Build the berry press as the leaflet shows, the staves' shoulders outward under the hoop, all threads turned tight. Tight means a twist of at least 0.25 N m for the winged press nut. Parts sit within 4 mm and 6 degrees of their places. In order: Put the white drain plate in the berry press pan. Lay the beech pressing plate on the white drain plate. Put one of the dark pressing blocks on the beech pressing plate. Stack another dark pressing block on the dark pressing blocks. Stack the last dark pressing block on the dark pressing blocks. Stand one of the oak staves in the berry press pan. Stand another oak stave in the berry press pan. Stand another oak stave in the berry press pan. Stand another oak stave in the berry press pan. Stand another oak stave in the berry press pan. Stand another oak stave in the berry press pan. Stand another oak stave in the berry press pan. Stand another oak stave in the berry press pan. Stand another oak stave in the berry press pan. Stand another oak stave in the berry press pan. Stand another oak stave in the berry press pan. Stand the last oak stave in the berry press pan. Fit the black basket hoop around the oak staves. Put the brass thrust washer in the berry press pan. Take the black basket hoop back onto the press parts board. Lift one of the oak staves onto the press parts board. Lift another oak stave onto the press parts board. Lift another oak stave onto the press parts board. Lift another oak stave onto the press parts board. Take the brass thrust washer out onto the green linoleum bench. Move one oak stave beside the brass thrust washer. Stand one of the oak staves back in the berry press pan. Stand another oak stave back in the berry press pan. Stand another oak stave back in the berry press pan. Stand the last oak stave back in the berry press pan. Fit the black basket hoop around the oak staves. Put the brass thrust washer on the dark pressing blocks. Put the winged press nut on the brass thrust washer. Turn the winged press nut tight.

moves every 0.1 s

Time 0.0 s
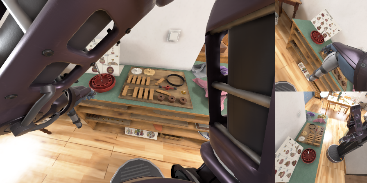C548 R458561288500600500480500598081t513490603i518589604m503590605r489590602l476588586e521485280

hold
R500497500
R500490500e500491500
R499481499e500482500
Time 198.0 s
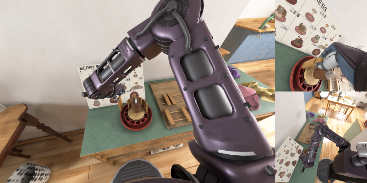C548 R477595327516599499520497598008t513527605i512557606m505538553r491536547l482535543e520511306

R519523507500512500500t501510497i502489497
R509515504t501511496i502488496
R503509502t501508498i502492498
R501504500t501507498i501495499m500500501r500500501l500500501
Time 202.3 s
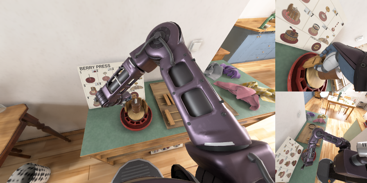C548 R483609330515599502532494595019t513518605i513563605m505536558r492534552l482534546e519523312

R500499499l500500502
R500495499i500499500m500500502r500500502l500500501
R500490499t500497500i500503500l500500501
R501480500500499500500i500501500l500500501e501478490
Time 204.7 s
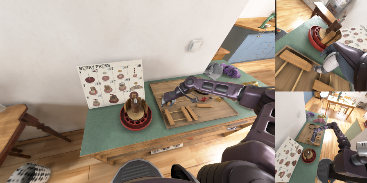C548 R548623333499600500401499488023t513515604i513564605m505536562r492534555l482534549e603554287

R508511497500491499500
hold
hold
R499499499500500500500
hold
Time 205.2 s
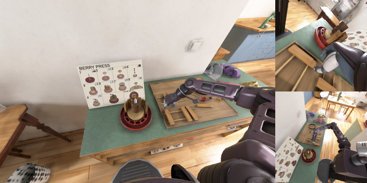C548 R550626333500600500402500480023t513515604i513564605m505536562r492534555l482534549e603555288

hold
R500504500
R499509501
R499516501
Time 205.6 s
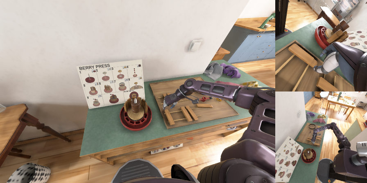C548 R550628333499600500402499480023t513515604i513564605m505536562r492534555l482534549e602556289

R498520501500499500500
R499520500
R499516499
R500511498
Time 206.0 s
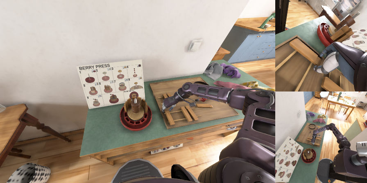C548 R550635333499600500402499479023t513515604i513564605m505536562r492534555l482534549e600559291

R500507497
hold
hold
hold
Rt500505500i500495500l501499501
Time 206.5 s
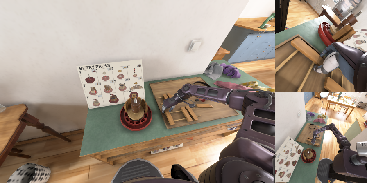C548 R550637333499600500402499479022t513515604i513564605m505536562r492534555l482534549e600560291

hold
Rt500505500i500495500
Rt500504500i500495500
Rt500504500i500495500
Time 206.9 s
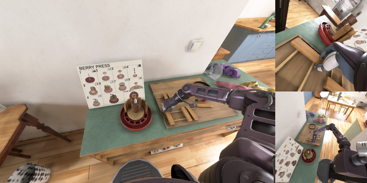C548 R550637333499600500402499479014t513520604i513558605m505536562r492534555l482533550e600560291

Rt500504500i500495500
Rt500502499i500497499
Rm500500499r500500499l500500499
R499498499501500500500m500500498r500500498l500500498
R499496498502500500500t500503500
R499490497504500501500m500500498r500501498
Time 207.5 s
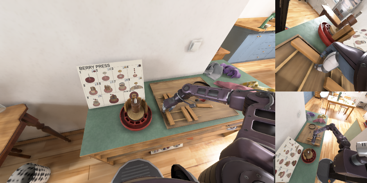C548 R550636333499600501402499480013t513521604i513557605m505537560r492534554l482533548e601559290

R500484495507500501500
R501478492508500501500
R501472489508500501500
R501468486506500501500
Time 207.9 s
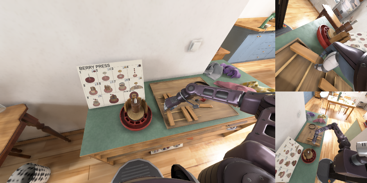C548 R551630331498600509402500480013t513521605i513557605m506537559r492535553l482533548e606556283

R502465483
R502463481501500500500
R502462482
R502463484
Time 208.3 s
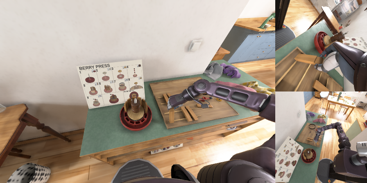C548 R552616325497599514402500480013t513521605i513557605m506537559r492535553l482533548e611553273

R502466486
R501472489
R500480492
R500488496
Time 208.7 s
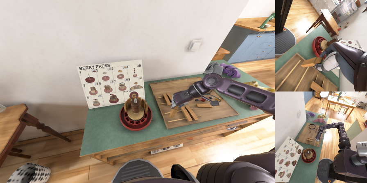C548 R553604320498599514402500480013t513521605i513557605m506537559r492535553l482533548e613552268

hold
hold
hold
hold
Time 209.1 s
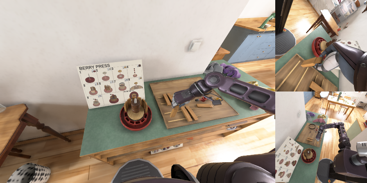C548 R553602319497599514402500480012t513522605i513556605m506537559r492535553l482533548e613552267

Rt500503499i500497500l500501499
R498500500
hold
Ri501497499
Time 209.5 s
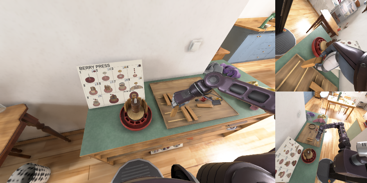C548 R553602319497599513402500480011t513523604i513556605m506536559r492535552l482534547e613552267

hold
Rt500503500
hold
R498499500t500505499i500496499
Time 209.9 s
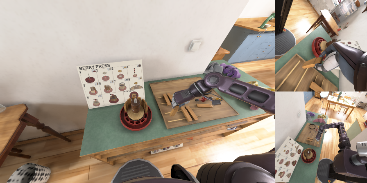C548 R553602319497599513402500480011t512522605i513556605m505536559r492535552l482534547e613552267

R493494500500503500500t501510497i501491498m500500498r500500499l500500499
R487487500500506500500t501513496i501488497m500500497r500500498l500500498
R477476501500512500500t501512497r500500498
R467466502500517500500m500500497r500500498l500501498
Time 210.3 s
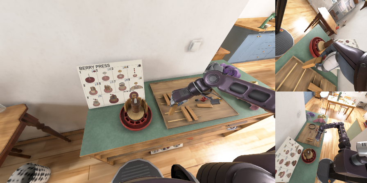C548 R549598320499599513401500487011t513523604i513556605m506537557r492535551l482534545e613551268

R457456503500522501500r500500498e493488517
R452451503500525501500m500500498r500500498l500501498e488482525
R449448503500527501500e484475532
R448449502500528501500
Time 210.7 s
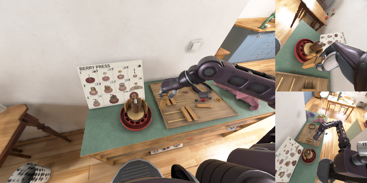C548 R532581321503599514402500519011t513522604i512556605m506537554r492535548l482535543e609545278

R445454503500530501500m500501499r500501499
R442461503500532501500
R436472504500534501500e444453548
R433483504500536502500e430443541
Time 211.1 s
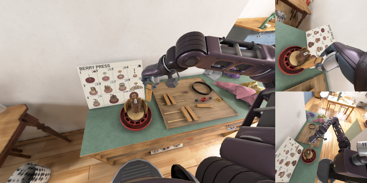C548 R510565322508599512417500556012t513522604i512556605m506538553r492535548l482535543e593530296

R431495503500537502500e417436530
R436505502501536501500e410438516
R448520501501533501500e414451506
R463534500501528501500e423467500
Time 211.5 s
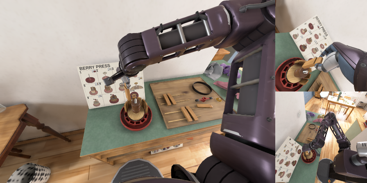C548 R487566323511599508452498587012t513522604i512556605m506538553r492535548l482535543e560507304

R481549498500522501500e441491505
R494561496500517501500e452509512
R501563495500512501500e463523518
R502557496500509500500e470529519
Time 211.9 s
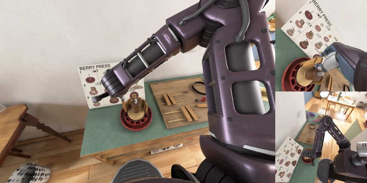C548 R482587322512599506474498597012t513522604i512556605m506538553r492535548l482535543e539507307

R501545498500506500500e479528516
R500533500500504500500
R500520500
R500511500
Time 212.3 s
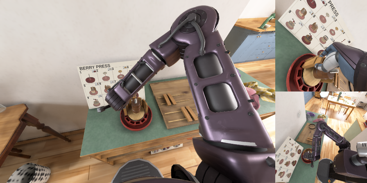C548 R482602322512599504480498598012t513522604i512556605m506538553r492535548l482535543e533517312

R500505500
hold
hold
R499499499
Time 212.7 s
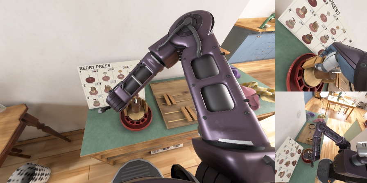C548 R482603322512599505480498598012t513522604i512556605m506538553r492535548l482535543e533518313

hold
hold
hold
R500499499
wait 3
R499500499
R498501499
R497502500
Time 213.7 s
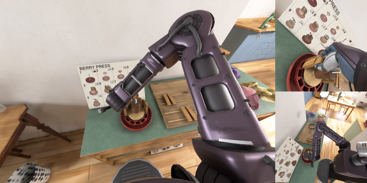C548 R482603322512599505480498598012t513522604i512556605m506538553r492535548l482535543e533518313

R497503500
R497503500
R498504500
R499504500
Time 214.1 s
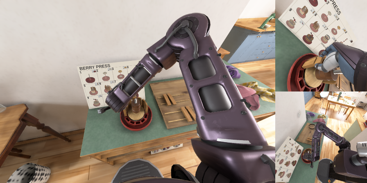C548 R482605322512599505480498598012t513522604i512556605m506538553r492535548l482535543e532519313

R500505499
R500505499
R500505499501500501500
R500505499
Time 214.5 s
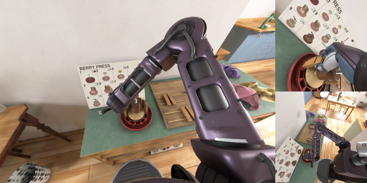C548 R482607322512599505480498598012t513522604i512556605m506538553r492535548l482535543e531521314

R500505499
R501505499500500501500
R501505499
R501504499500500501500
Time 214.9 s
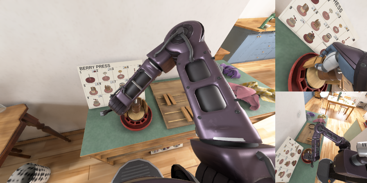C548 R482609322510599505480497598012t513522604i512556605m506538553r492535548l482535543e532522315

hold
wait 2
Rt500506499i501494499
Rt499500500i500499500
Rt500498500i500502500
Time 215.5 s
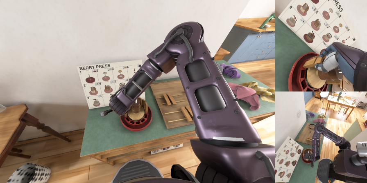C548 R482609322510599505480497598013t512521605i512557606m506538553r492535548l482535543e532523315

Rt500496500i500504500
hold
Ri500502500
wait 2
R499498499
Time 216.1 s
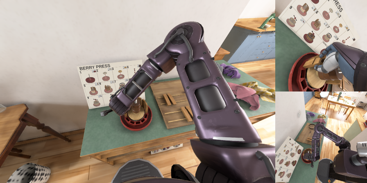C548 R482609322510599505480497598018t512518604i512560605m506538553r492535548l482535543e532523315

R499494499
R500486499t500497500i500504500m500499503r500499502l500499502e503487495
R501477499m500500505r500497503l501498503e507480492
R504465500m500500505r500499505l500498504e515473488
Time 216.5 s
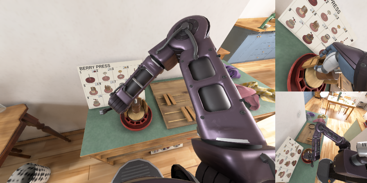C548 R483604322510599505480497598021t512516604i512563605m506537556r492534549l482534545e533519313

R507455501m500500505l500500503e523468484
R515452504500501500500m500499504r500500502l500500502e533467481
R524456506r500500502e542473481
R536470509499502501500m500500502l500500501e550484484
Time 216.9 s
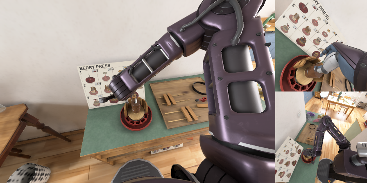C548 R488587324510599505481497598022t512515604i512564605m506536561r492534553l482533548e545507307

R547486512499502501500r500500502l500500501e556497487
R556502515499503501500l500500501e561510489
R561514517l501500502
R563520517500503501500e571537487
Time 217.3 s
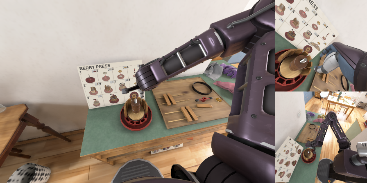C548 R508586330508600504484497599023t512515604i512564605m506537562r492534555l482533549e568510302

R565523517500503501500e575552482
R565523518500503501500e574563473
R565522518499503501500e565563464
R565522517499503501500e553559458
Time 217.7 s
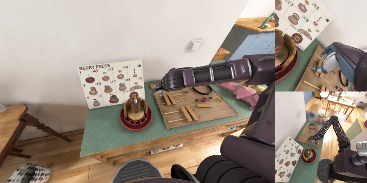C548 R530594336506600503487498599023t512515604i512564605m506537562r492534555l483533550e596531293

R566522515500503501500e544550453
R566522513500503500500e535541453
R567522510500503500500
R568522507500503501500
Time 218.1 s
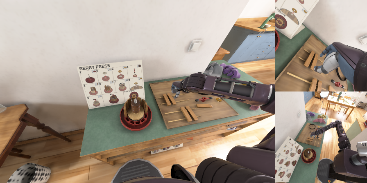C548 R559604343505600501491499600023t512515604i512564605m506537562r492534555l483533550e610548276

R567522503500503501500
R568522501500503501500
R568522501500503501500
R567521501500503501500
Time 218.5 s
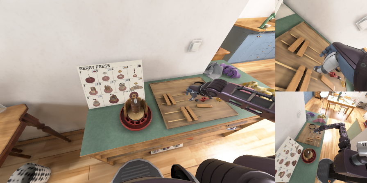C548 R585612344503600500495500600023t512515604i512564605m506537562r492534555l483533550e615554262

R567521501500503501500
R568522500500503501500
R567522500500503501500
R564520501500503500500
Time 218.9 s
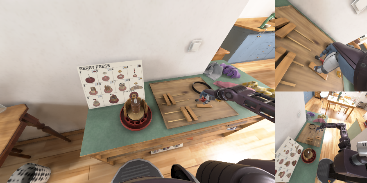C548 R608620345500600500498500600023t512515604i512564605m506537562r492534555l483533550e616555259

R557518501500503500500
R545514501
R531509501
R517504501501501499500
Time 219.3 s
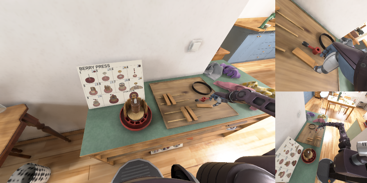C548 R630627345499600500502500600023t512515604i512564605m506537562r492534555l483533550e614554265

R507502500
hold
hold
hold
hold
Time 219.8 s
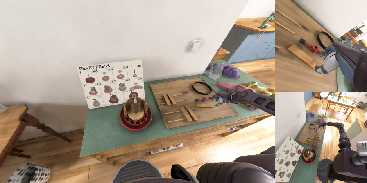C548 R633628345500600500502500600023t512515604i512564605m506537562r492534555l483533550e614555266

hold
R497499499
hold
hold
hold
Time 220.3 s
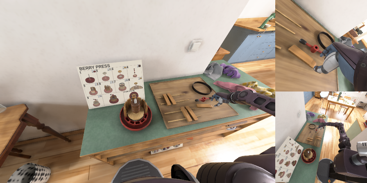C548 R632628345500600500502500600023t512515604i512564605m506537562r492534555l483533550e614555266

R499505499
R500513499499499500500
R500520500
R499522500
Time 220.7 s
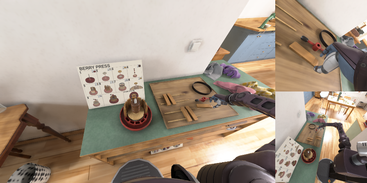C548 R633633345500600499501501600023t512515604i512564605m506537562r492534555l483533550e613555269

R498519499
R497512499
R497505500
hold
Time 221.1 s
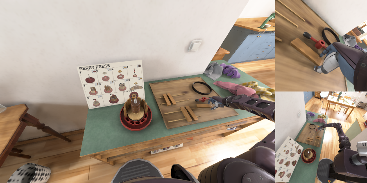C548 R633638345500600500502500600023t512515604i512564605m506537562r492534555l483533550e611557272

hold
hold
Rt500505500i500495500
hold
Rt500505500i500495500
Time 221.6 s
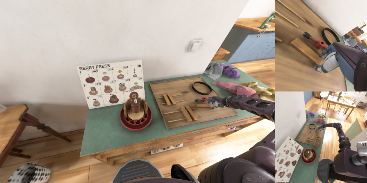C548 R633638346500600500502500600018t512519604i512562605m506537562r492534555l483533550e611557272

Rt501504500i501494500
Rt501504500i501494500
Rt500504500i500493500
Rt500504500i500493500
Rt500501500i500496499
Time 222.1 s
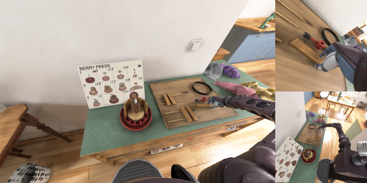C548 R632638346500600500502500600013t512522605i512559606m506537562r492534555l483533550e611557272

R499500498t500503499i501495498m500500499r500500499l500500499
R498497498499500498500m500500498r500501498l500500498
R496493498500500496500t501506499i501493499m500500497
R493486499500500494500t501505499l500500498
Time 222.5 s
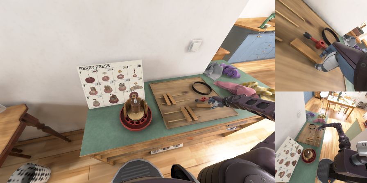C548 R632637345502600499502500600012t512522605i512557605m506537560r492534554l482533549e612556271

R491480500500500493500
R487474500500500493500
R483470500500500493500
R480467500500500495500
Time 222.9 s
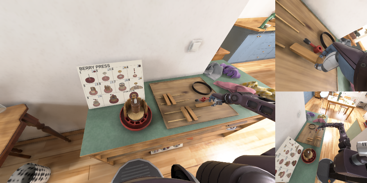C548 R629630345510600500501500600012t513522605i512557606m506537559r492534553l482533548e614555263

R478465501500500497500
R479463501
R480462501e503496490
R483463500e502495494
